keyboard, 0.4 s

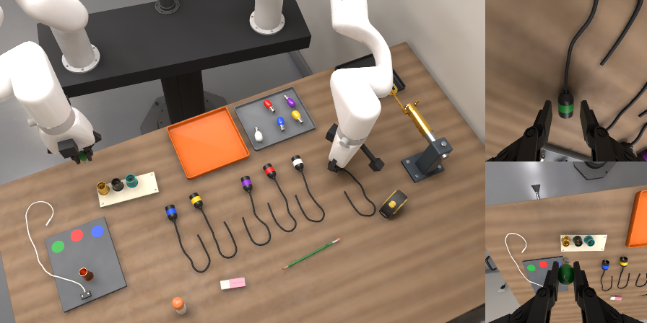R -366 993 514, 4 100 0, 96 -4 29, 21. L 290 1147 579, -1 100 0, -60 0 -80, 42. Camera 1195, 2 90 45, 100 -2 0

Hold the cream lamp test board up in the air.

R> x6 L> a74 r32 s9 k1 q8 j4
